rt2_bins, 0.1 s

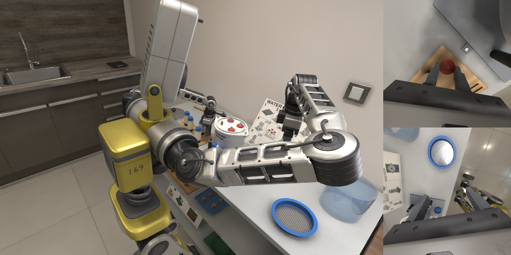R 398 -255 353, 0 0 -100, -87 -50 0, 88. L 518 289 54, 0 0 -100, -84 -55 0, 34. Base. Camera -202 -550 767, 49 70 -53, 83 -56 3

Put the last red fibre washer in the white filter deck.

0 128 128 128 128 128 128 52 122 125 150 128 129 132 255 128 128 128
